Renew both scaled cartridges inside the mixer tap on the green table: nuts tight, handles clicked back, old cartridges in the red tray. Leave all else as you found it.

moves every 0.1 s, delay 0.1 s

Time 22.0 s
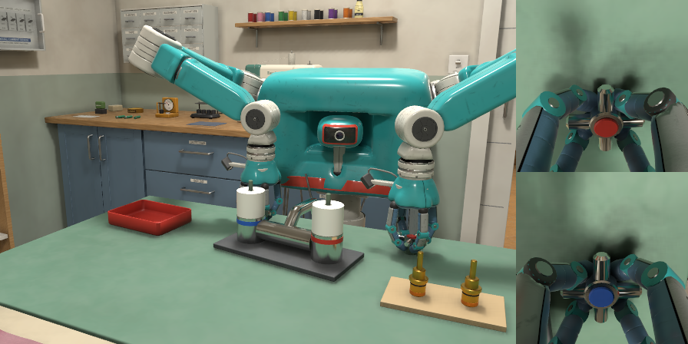C512 R506580491500600500598500522014t500483622i515500622m500511621r488500621e448494520 L573580451500600500484500599014t500515623i512500622m500488622r485500623e637492455

Li462502463m498538464r543502457
Rt500524484i464500471m501469476r531500475 L500499501t500474482i468502475m498532475r536502471
Rt500509496i485500493m500488494r512500494 Lt500490495i487501493m499513493r515501492
Rt500499500i501500500m500501500r499500500 Lt500501500i501500500m500499500r499500500
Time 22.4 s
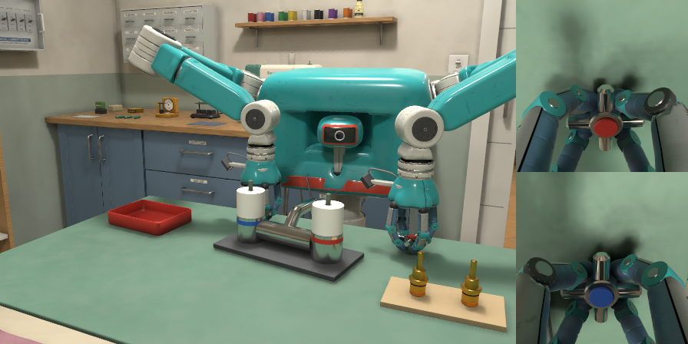C512 R506580491500600500598500522015t500483622i516500623m500512622r488500621e448494520 L573580451500600500484500599015t500516623i513500622m500487622r484500623e637492455

Rt500498500i502500500m500502500r499500500 Lt500502500i502500500m500498500r498500500
Rt500497499i503500499m500502499r498500499 Lt500503500i502500500m500498500r497500500
Rt500497499i503500499m500503499r497500499 Lt500503499i503500499m500497499r497500499
Rt500487500i514500499m500516500r484500500 Lt500512500i514500500m500486500r488500500
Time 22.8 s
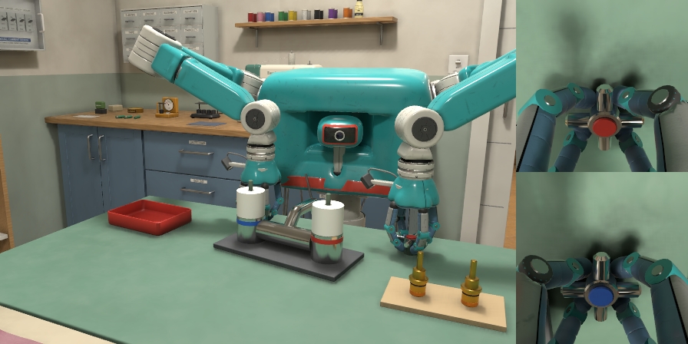C512 R506580491500600500598500522021t500480622i519500623m500514622r485500622e448494520 L573580451500600500484500599021t500519623i516500623m500484623r481500623e637492455

Rt500479501i521500500m500524501r476500501 L501498500t500519500i521500500m500478500r481500500
Rt500479502i522500501m500525502r475500502 Lt500522501i525500501m500475501r477500501
Rt500488501m500517501r483500501 Lr484500500
Rm500510500 Lt500507500
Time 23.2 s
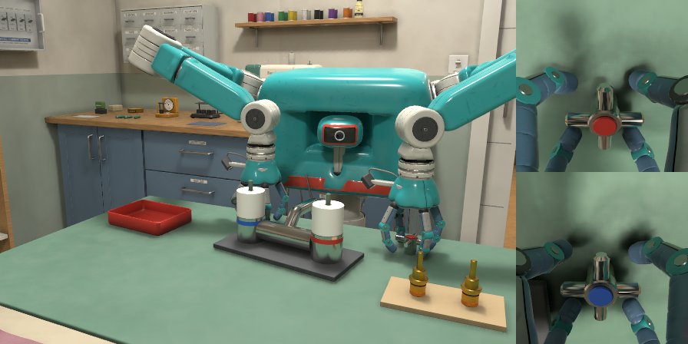C512 R506580491500600500598500522066t500458623i539500623m500538623r462500623e448494520 L573580451500600500484500599064t500540624i537500623m500462623r462500624e637492455

hold
hold
R500498501 L500498501r499500500
R500497501
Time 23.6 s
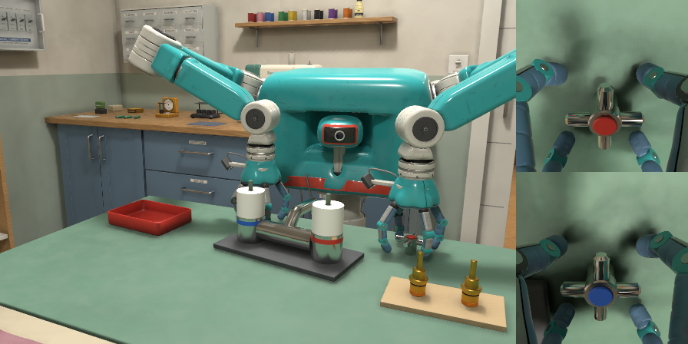C512 R506580491500600500598500522074t500456623i543500623m500544623r456500623e448494520 L573580451500600500484500599074t500544623i544500623m500456623r456500623e637492455

R500496500 L500496501
R501493500 L500493501
R501481501 L500482501
R500468501 L500470501
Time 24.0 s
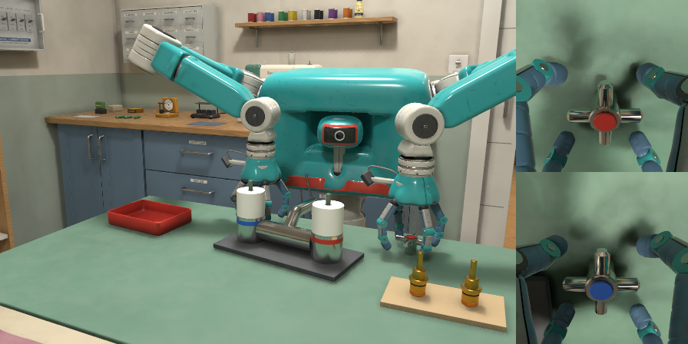C512 R506577491500600500598500522075t500456623i544500623m500544623r456500623e448493520 L573578451501600500484500599074t500544623i544500623m500456623r456500623e637491456

R500456501 L500458502
R500449499 L500450501500501500500e508478513
R500449495 L495448499500502500500e502478512
R498452490 L487450497500504500500e494482508
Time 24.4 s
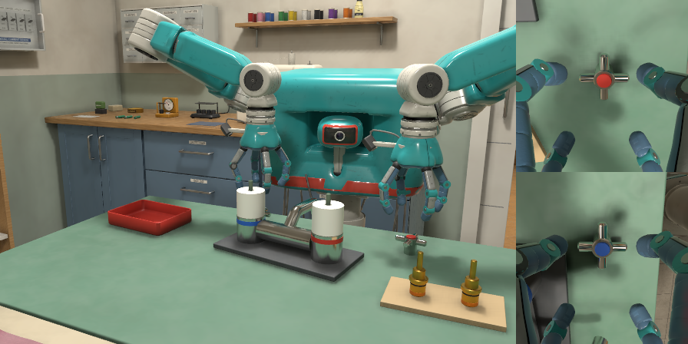C512 R506558491500600500598500522075t500456623i544500623m500544623r456500623e447484526 L573560451500600500485500599074t500544623i544500623m500456623r456500623e641484460

R496459479 L475458494500508500500
R495469468 L464468491500512500500
R494482458 L455480488500515500500
R494492455 L452491486500517500500
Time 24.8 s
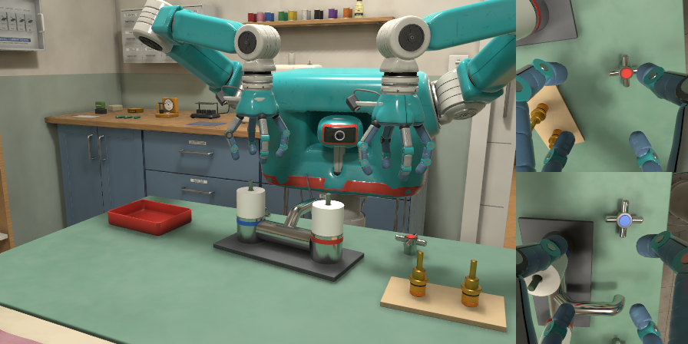C512 R504542480500600500598500522075t500456623i544500623m500544623r456500623e449479528 L560543447500600500499500600074t500544623i544500623m500456623r456500623e633478461

R495498463 L453497487500516500500
R496500474 L456498489500515500500e454510499
R497502482499500500500 L466498492499512500500e463507502
R498504486 L477499494499508500500
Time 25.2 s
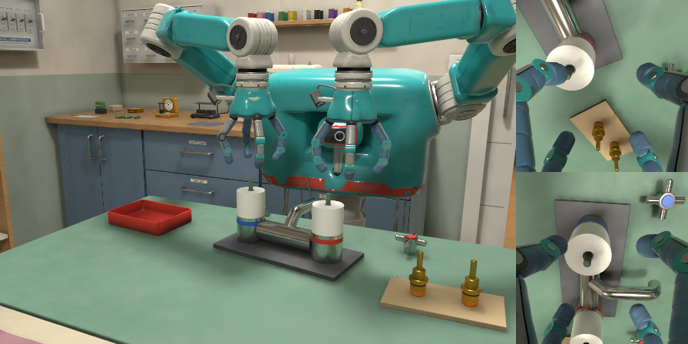C512 R502542465500600501598500522075t500456623i544500623m500544623r456500623e455483521 L540543442500600501523499597074t500544623i544500623m500456623r456500623e613482459

R500503492 L484502496499506500500
L488505497500505500500
L493503499500503500500
hold
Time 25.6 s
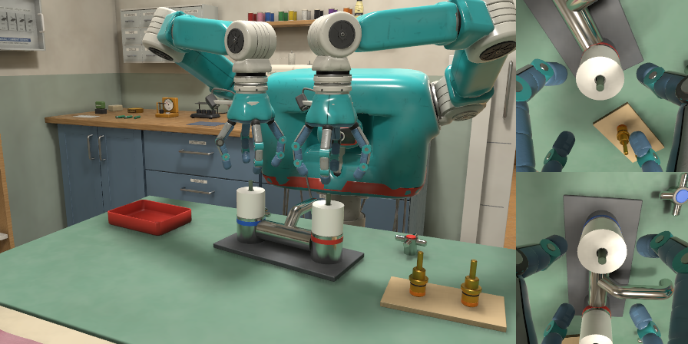C512 R501543462500600500598500522075t500456623i544500623m500544623r456500623e457485518 L534544440501600501531499595074t500544623i544500623m500456623r456500623e603485460

hold
hold
R500512501t500504500i496500500m500496500r504500500 L500512501t500496500i496500500m500504500r504500500
R500526501t500505500i495500500m500495500r505500500 L500526501t500495500i495500500m500505500r505500500
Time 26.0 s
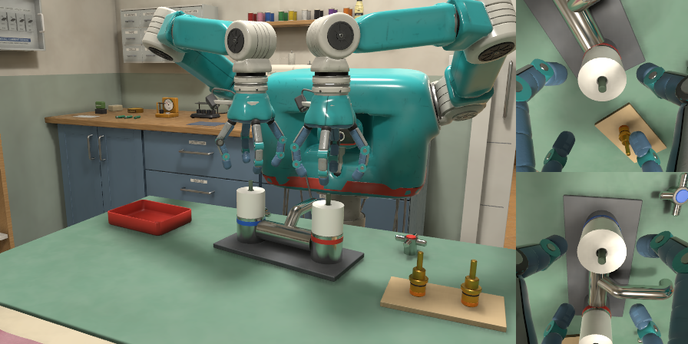C512 R501544462500600500598500522075t500456623i544500623m500544623r456500623e457485519 L533545440501600500532500595074t500544623i544500623m500456623r456500623e603485460

R500532501t500505500i495500500m500495500r505500500e498510496 L500532500t500495500i495500500m500505500r505500500
R501530501t500505500i495500500m500495500r505500500e499511495 L500530500t500495500i495500500m500505500r505500500
R501522502t500505500i495500500m500495500r505500500e499510496 L501522502t500495500i495500500m500505500r505500500
R500515502t500505500i495500500m500495500r505500500 L501515502t500495500i495500500m500505500r505500500
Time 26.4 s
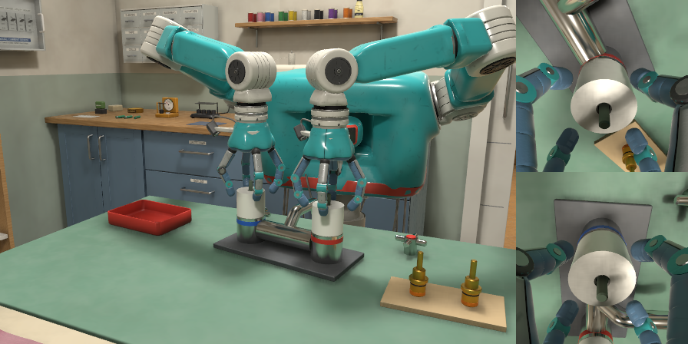C512 R501558462500600500598500522062t500463623i538500623m500539623r462500623e456489516 L534558440501600501532499595062t500537623i538500623m500462623r462500623e602491457

R500506501t500505500i495500500m500495500r505500500 L500506501t500494500i495500500m500505500r505500500
R501501501t500505500i495500500m500495500r506500500 Lt500494500i495500500m500505500r506500500
Rt500505500i494500500m500495500r506500500 Lt500494500i495500500m500505500r506500500
Rt500501500i494500500m500495500r506500500 Lt500499500i495500500m500505500r506500500
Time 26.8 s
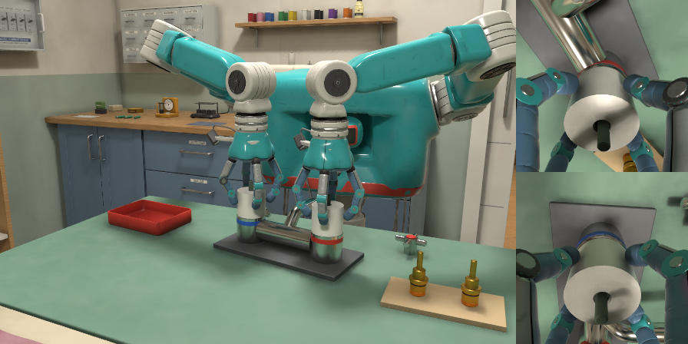C512 R501561462500600500598500522051t500468624i533500623m500533623r468500623e456491516 L533561440501600500532499595050t500531624i532500623m500467623r468500624e602493457

Ri500500499m500495500r501500500 Lt500498499i499500499m500502499r502500499
Rt500507498i491500497m500493498r508500497 Lt500489496i487500495m500514495r514500495
Rt500517494i479500492m500481493r521500492 Lt500480492i475500489m500525489r526500489
R500496501t500524490i468500485m500471486r531500485 L501496501t500475489i467500484m500533484r533500483
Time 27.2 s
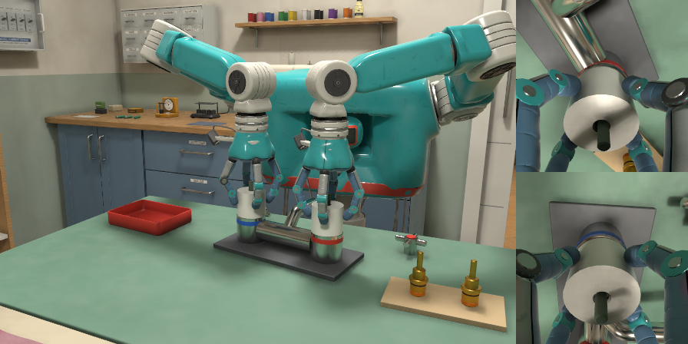C512 R501561462500600500598500522048t500469623i532500623m500530623r470500623e456491516 L533561440501600500532499595047t500529623i530500623m500469623r469500623e602493457

R500485501t500525489i467500483m500469484r533500483 L501484501i469500485
R500471500i467500484 L500470500
R500461501 L500460501
R500458500 L502457500r532500484e502480508
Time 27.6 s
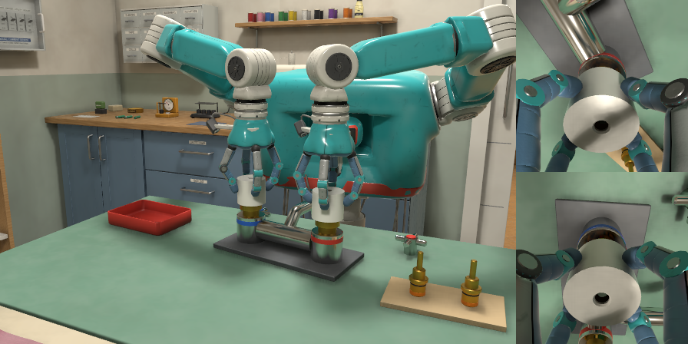C512 R501553462500600500598500522046t500470623i530500623m500529623r471500623e456489517 L533553440501600501532499595046t500529623i529500622m500469622r470500623e603491457

R496463496 L508463498
R491472491 L516473496
R483483484 L526484493
R478493479 L535492490
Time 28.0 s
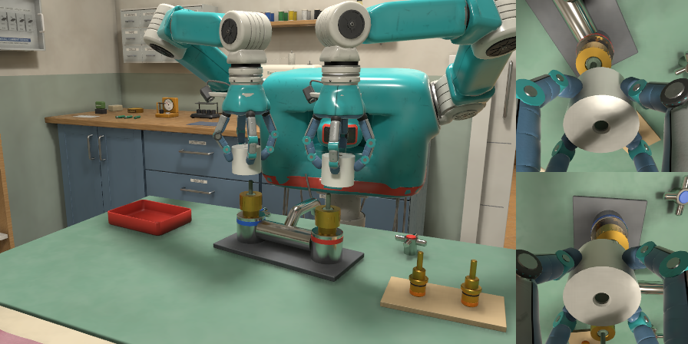C512 R498539459500600500598500522046t500470623i530500623m500529623r471500623e457483519 L538540438501600500532499595046t500529623i529500622m500469622r470500623e606484460

R472499474 L543497487
R470504472 L548499485e542499498
R472515474 L551499485e544499501
R477526479 L551500485e543502502
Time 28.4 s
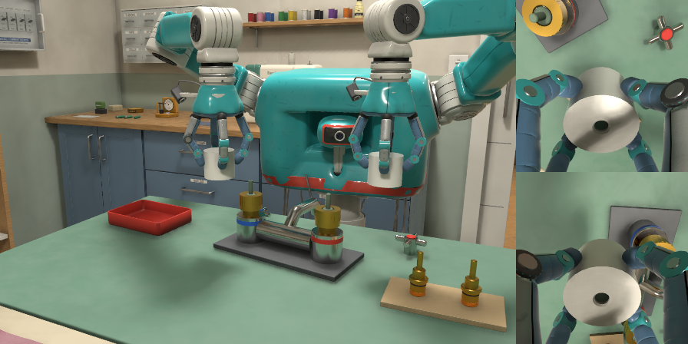C512 R486540447501600501598499522046t500470623i530500623m500529623r471500623e459487515 L557539432500600500532500595046t500529623i529500622m500469622r470500623e622482458

R485534486 L548509486e540507502
R491540493 L545519487e535510502
R497544497 L534532490e527514500
R500545500 L523541493e517517497
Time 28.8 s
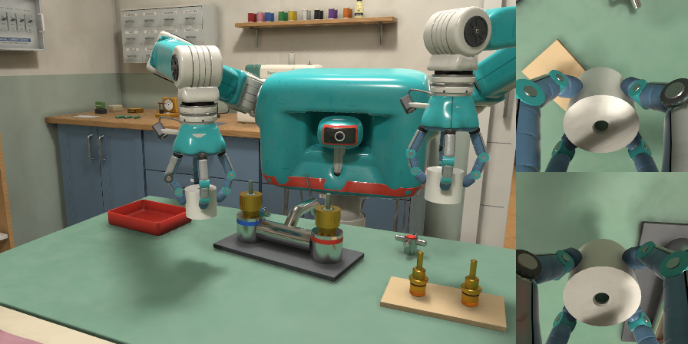C512 R480557442500600501598499522046t500470623i530500623m500529623r471500623e460497511 L578545425500600500532500595046t500529623i529500622m500469622r470500623e640485459

R500540501 L512548497e508519494
R500532501 L505549499e501520492
R501521501 L501544501e497519492
R501512502 L500535501e497516494
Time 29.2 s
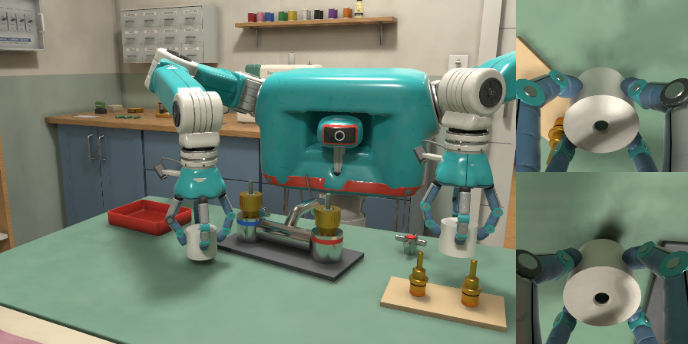C512 R480574441500600500598500522046t500470623i530500623m500529623r471500623e458506509 L582567424501600501532499595046t500529623i529500622m500469622r470500623e644493457

R500504501 L500523501e497510496
L500513501
L500505501
hold
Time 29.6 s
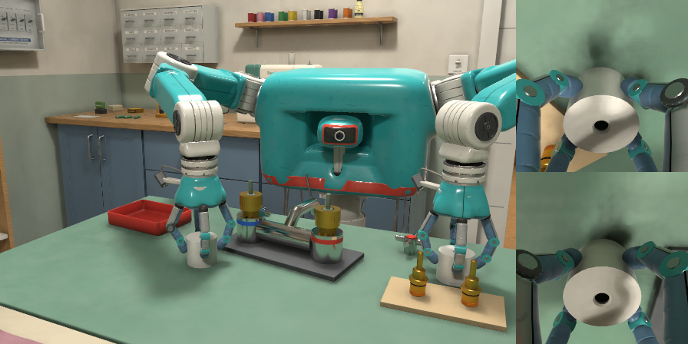C512 R480576441500600500598500522046t500470623i530500623m500529623r471500623e458508509 L582577424501600500532499595046t500529623i529500622m500469622r470500623e643498455

hold
Rt500513496i483499494m500483494r517499494 Lt500488495i483500494m500517494r517500494
R500497501t500499500i499500500m500499500r501500500 L500497501t500500499i499500500m500501500r501500500
R500495501t500499500i501500500m500501500r499500500 L500495501t500501500i501500500m500499500r499500500
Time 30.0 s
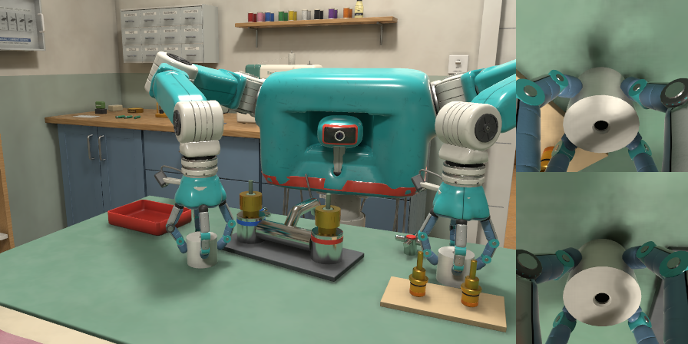C512 R480576442500600500598500522047t500470623i531500623m500530623r470500623e458508509 L582576424501600500532499595047t500529623i530500622m500469623r470500623e643498455

R501492501t500498500i502500500m500502500r498500500 L500491501t500502500i502500500m500498500r498500500
R501482501t500497500i503500500m500503500r497500500 L501480501t500503500i503500500m500497500r497500500
R500471501t500493500i507500500m500508500r492500500 L501467501t500508500i508500500m500493500r493500500
R500461501m500507500 L499455502500501500500t500508500r493500500
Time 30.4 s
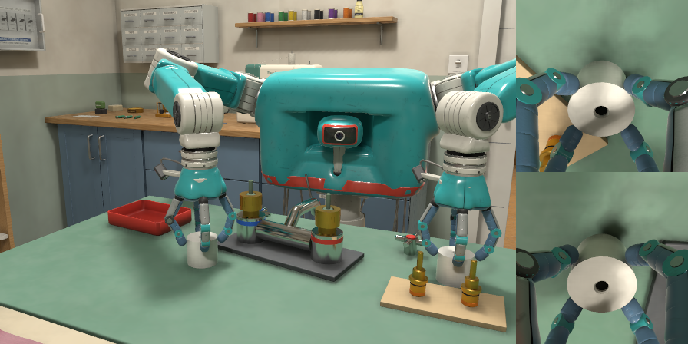C512 R480571442500600500598500522054t500466623i534500623m500533623r467500623e458506509 L582571424500600500532500595054t500533623i533500623m500466623r466500623e644496455

R501456502500501500500 L495447503500502500500i505500500m500496500
R504455504500503500500 L485449505500505500500t500502500
R508457508500505500500 L474455509500508500500e480481503
R514463514500509500500 L462468513500512500500e469485500
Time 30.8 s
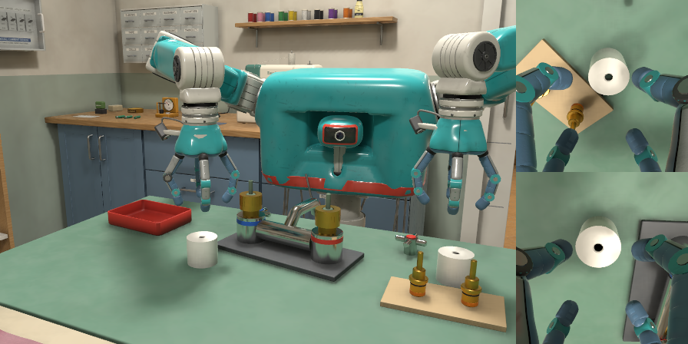C512 R481552443500600500598500519065t500461623i539500623m500539623r461500623e459497511 L577550425500600500537500593065t500539623i539500623m500461623r461500623e643489458

R520471520500513500500 L453480516500515500500e462492497
R523482523500515500500 L449491518500516500500e457498496
R524491524500516500500 L448496518500516500500e456500498
R523496523501516500500 L449499517500516500500
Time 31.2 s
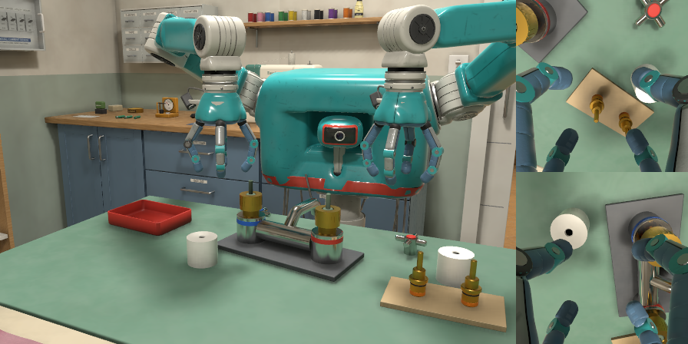C512 R490542451500600500600500499065t500461623i539500623m500539623r461500623e458488516 L557543432500600500557499582065t500539623i539500623m500461623r460500623e627485457

R522497522500515500500 L452498516500515500500
R518499518500512500500 L463500513500512500500
R514500514500509500500 L474500510499509501500
R512502511501508500500 L482502507499507501500
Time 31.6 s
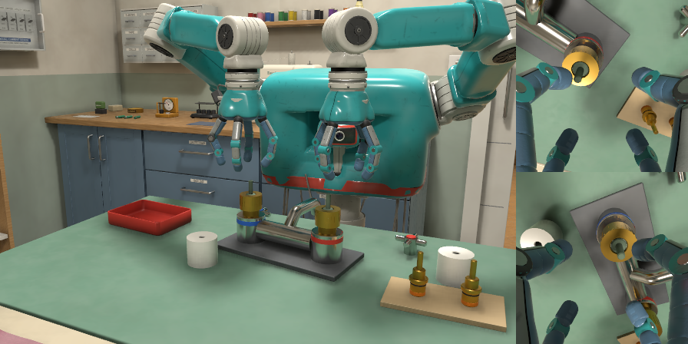C512 R498542459500600500598500479065t500461623i539500623m500539623r461500623e458483519 L538543438501600501572499569065t500539623i539500623m500461623r460500623e609486458

R509504508500507500500 L487504505500506500500
R505503505 L493503503
R501500503500501500500
hold
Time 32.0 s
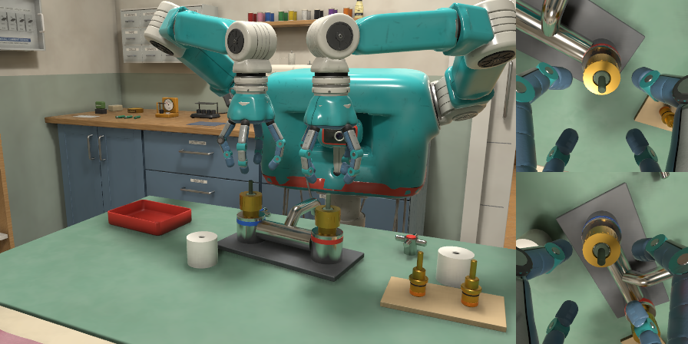C512 R501544462500600500596500471065t500461623i539500623m500539623r461500623e458482519 L533544440501600500577499564065t500539623i539500623m500461623r460500623e603488458

L500498501
R500501500t500504500i496500500m500496500r504500500 L500501501t500496500i496500500m500504500r504500500
R500513500500504500500t500505500i495500500m500495500r505500500 L500513501500504500500t500495500i495500500m500505500r505500500
R500526500500508500500t500505500i495500500m500495500r505500500 L500526501500508500500t500495500r505500500
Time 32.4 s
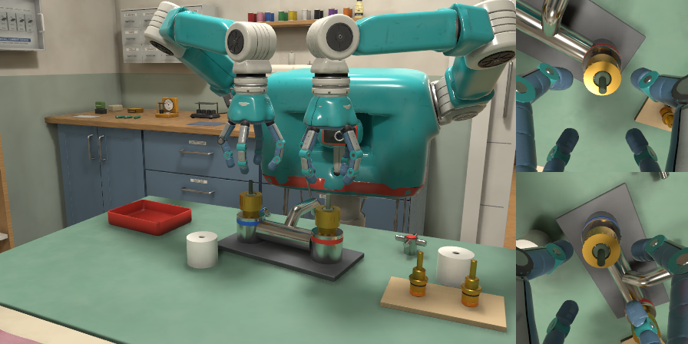C512 R501545462500600500595500470062t500463623i538500623m500538623r462500623e458482519 L533545440501600500577499564062t500538623i538500623m500462623r462500623e603488458

R501533500500509500500t500505500i495500500m500495500r505500500 L500533501500509500500t500495500i495500500m500505500r505500500
R501531501500509500500t500505500i495500500m500495500r505500500 L500531500500508500500t500495500i495500500m500505500r505500500e501513496
R500523502t500505500i495500500m500495500r505500500 L501523501500505500500t500495500m500505500r505500500
R500515502t500505500i495500500m500495500r505500500 L501515502t500495500i496500500m500505500r505500500
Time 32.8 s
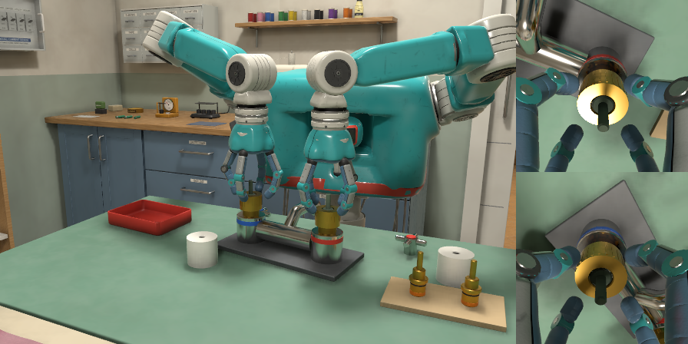C512 R501558462500600500591500458049t500469623i532500623m500532623r468500623e457487517 L533559440501600501584499554050t500531623i532500623m500468623r468500623e603494456

R501507501t500505500i495500500m500495500r505500500 L500507501t500495500i496500500m500505500r505500500
Rt500505500i495500500m500495500r505500500 Lt500495500i496500500m500505500r505500500
Rt500501500i495500500m500495500r505500500 Lt500498500i496500500m500505500r505500500
Ri495500500m500495500r505500500 Lt500501500i496500500m500505500r505500500
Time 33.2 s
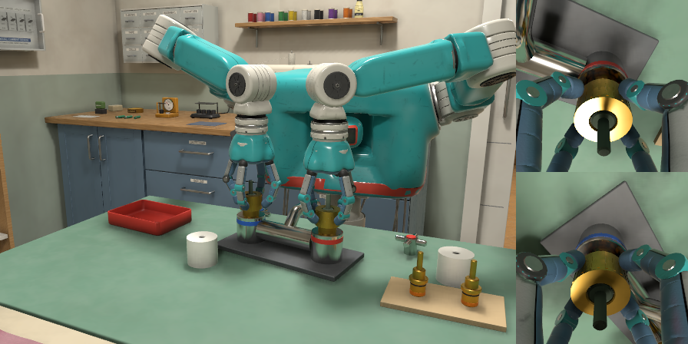C512 R501562462500600500591500458040t500473624i527500623m500526623r473500623e457489516 L533562440501600500585499553039t500526623i528500623m500474623r473500623e603496455

Ri499500500m500495500r501500500 Li496500500m500500499r501500500
Rt500509497i490500496m500491497r510500496 Lt500498499i499500500m500501499r502500499
Rt500523489i471500484m500473485r529500484 Lt500484494i481500491m500520491r521500490
R500499501500499500500t500533480i458500469m500460469r542500468 L501499501500499500500t500473486i465500478m500536478r537500477
R500497501500492500500t500535476i456500463m500457463r544500463 L500498501500492501500t500474486r536500477
R500496501500482499500t500534477i456500464m500458464r544500464 L500496501499482501500t500472483i463500475m500537474r538500473
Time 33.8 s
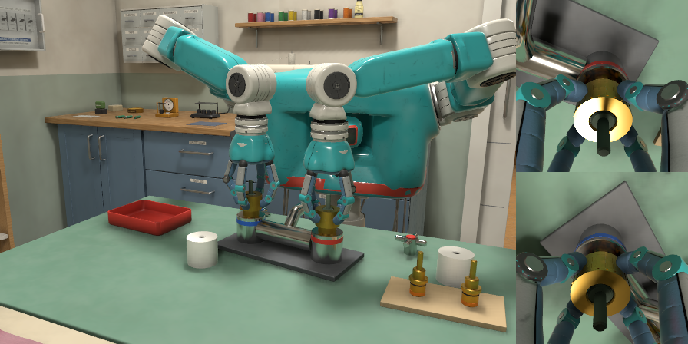C512 R501562462500600500591500459034t500475623i524500623m500522622r476500623e457489516 L533562440501600501584499554035t500525623i524500622m500477622r476500623e603496455

R501496500500467499500e498504499 L500496501499467500500t500475487i467500480m500534479r535500478
R501496500499453500500m500458465e497504500 L500496501500453500500t500474486i465500478m500535477r536500476
R501496500499445500500 L500496501500445501500t500471483i462500473m500539472r540500471
R501496500500444499500 L500496501499444501500t500468479i459500468m500542467r543500466
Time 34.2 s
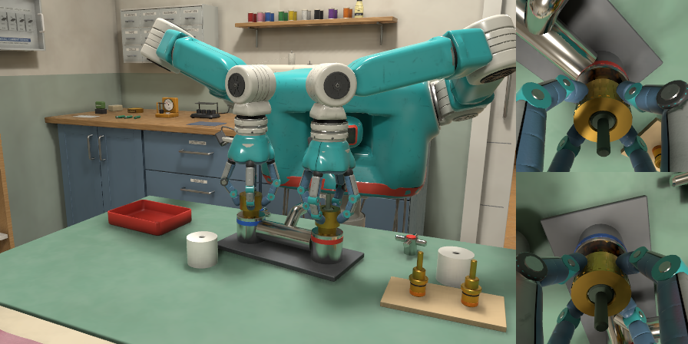C512 R501562462500600500600500505034t500475622i524500622m500522622r477500622e456491516 L533562440501600500551499586034t500524622i524500622m500477622r476500623e603494456

R501496500500445499500 L500496501499445501500t500467478i458500466m500543465r544500464e496489505
R501496500499445499500 L500496501500445501500e495488506
R501496500499444499500 L500496501500444501500e495488506
R501496499499444499500 L499496501500444501500
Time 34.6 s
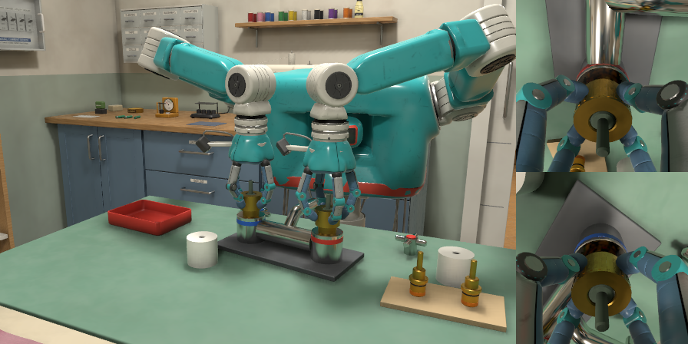C512 R501562462500600501564499577034t500476622i524500622m500522622r477500622e454495515 L534562440500600500470500595034t500524622i523500622m500477622r476500622e601490458

R502496499499444499500 L499496501499445500500
R502496499499444499500 L499496501499444500500
R502496499499444499500 L499496501499444501500
R502496499499444499500e500504499 L499496501499444501500e494487509
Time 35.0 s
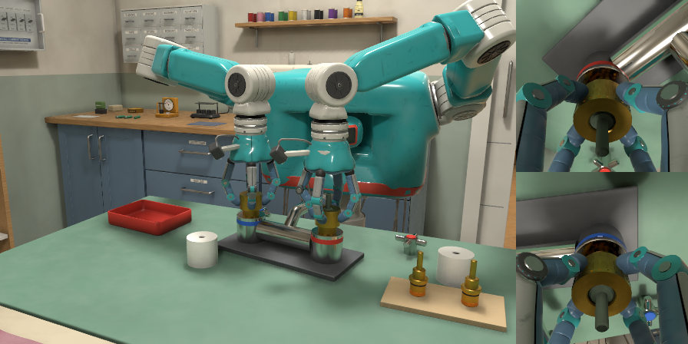C512 R501562462500600500485500599034t500476622i524500622m500523622r477500622e452499515 L534562440501600500409501541034t500524622i523500622m500477622r476500622e599486460

R502496499500444499500 L499496501499445501500e492487510
R503496499500444499500 L499496501499445501500e492489509
R503496499499444499500 L499496500500445501500e491489510
R503496499499444499500 L499497500500444501500e489490510
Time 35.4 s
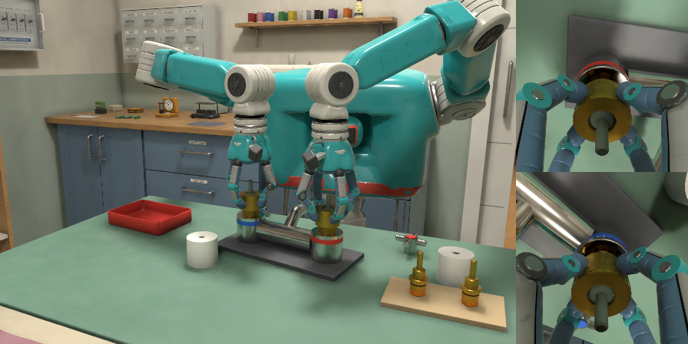C512 R500562462500600501417499555033t500476622i524500622m500523622r477500622e452501515 L534562440501600500408501460034t500524622i524500622m500477622r476500622e597482464

R503496500500444499500t500533479m500457464 L499497500499444500500
R503497500500444499500 L499496500499444500500
R503497500500444499500 L499497500499444501500
R503497500500444500500 L499497500499445501500e496496505
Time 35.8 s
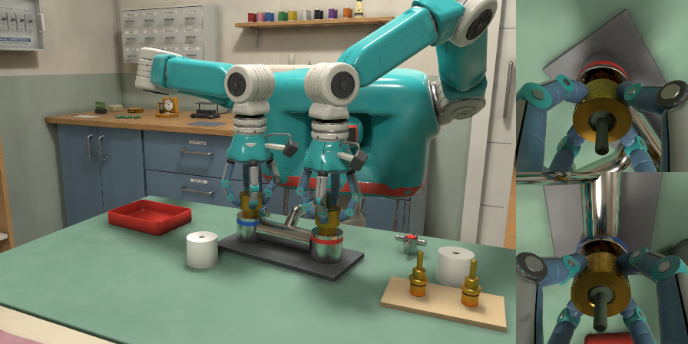C512 R500562462500600500403500475033t500476622i523500622m500522622r477500622e451504514 L534562440501600501469501405034t500524622i524500622m500477622r477500622e593477468

R503497500500444499500 L499497500499444500500e499500501
R503497500500444499500 L499497500500444500500e499501500
R503497501500444499500 L499497500500444500500e500500501
R503497501500445500500 L500497500499446501500e499499501
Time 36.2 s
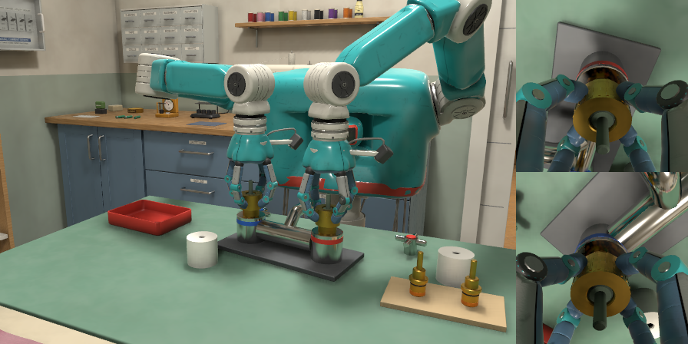C512 R500562462500600500454500411034t500475622i523500622m500522622r476500622e451507514 L534562440500600500550500413034t500524622i524500622m500477622r477500622e592476470

R503497501500449500500 L500497500499450500500e500500500
R503497501500456500500 L500497500500456500500
R502497501500474499500 L500497500500474500500
R502497501
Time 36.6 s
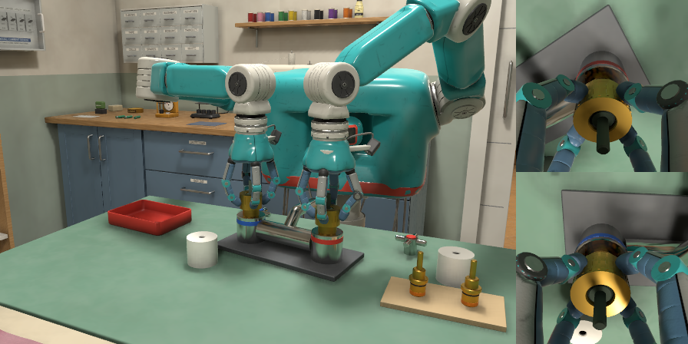C512 R501561462500600500527500404034t500475622i523500622m500522622r476500622e451509514 L534562440500600500595500470034t500524622i524500622m500477622r477500622e591476470

L500497501500499500500
hold
Rt500527485i464500476m500465475r536500476 Lt500474486i465499478m500536476r536499477
R502497501500499500500t500510496i486500494m500486494r514500494 L500497501500499500500t500491497i486500495m500514495r514500495
Rt500499500i501500500m500501500r499500500 L500497501500500500500t500501500i501500500m500499500r499500500
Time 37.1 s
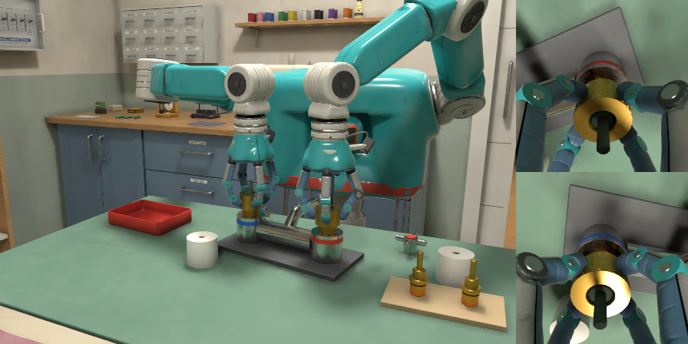C512 R501561462501600500534500406034t500475622i523500622m500522622r476500622e450509514 L534562440501600500598500478034t500524622i524500622m500477622r476500622e591476471

R501497502500507500500t500498500i502500500m500502500r499500500 L500498501500507500500t500502500i502500500m500498500r498500500
R500498502500518500500t500498500i503500500m500503500r498500500 L501498501500517500500t500502499i502500499m500497499r498500499
R500498502500534501500t500497500i503500500m500503500r498500500 L502499501500534500500t500503499i503500499m500497499r497500499
R500499501500548501500t500492500i508500500m500509500r492500500 L502499501500549500500t500507500i507500500m500491500r492500500
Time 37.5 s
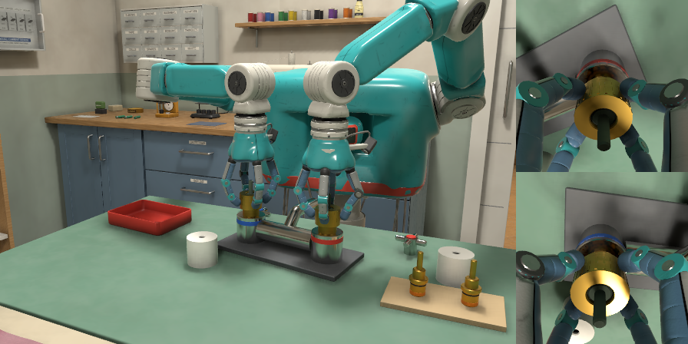C512 R501561462501600500524500403040t500472623i526500623m500526623r473500623e450509514 L533562440500600500595500468040t500528623i527500623m500474622r473500623e591476470

R501499501500554500500t500495500m500510500r492500500e501492501 L501499500500554499500t500506501i507500501m500492501
R500499501500555500500t500497500m500506500r495500500 L500499501500555499500t500503501
R499498501500556500500 L500499501500555500500r498500500
R500498501500556500500 L501498501500556500500
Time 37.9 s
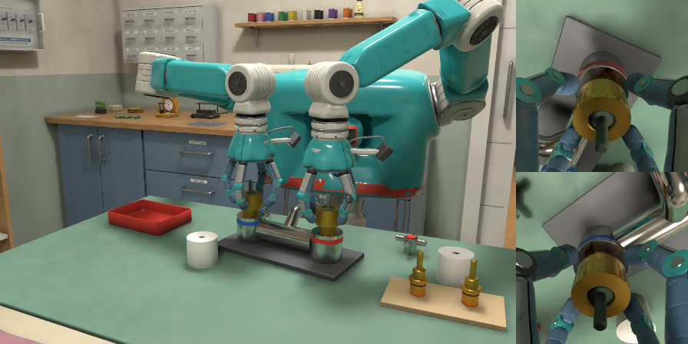C512 R501561462500600500450500413055t500466623i533500623m500534623r466500623e451506514 L534562440501600500545500411054t500534623i533500623m500467623r466500623e596480465

R501498501500555501500 L501499501500555500500
R500499501500556501500 L500499501500555500500
R500499501500556500500 L501499501500556500500e504508493
R500498501500556500500 L501498501500556499500
